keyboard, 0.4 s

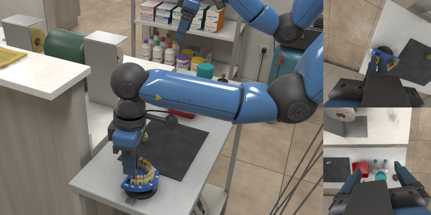R 86 399 1107, -24 97 6, 25 0 97, 94. L -52 542 590, 0 100 0, 21 0 98, 10. Base. Camera 632, 2 54 84, 100 -4 0

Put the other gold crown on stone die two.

L> f4 x3
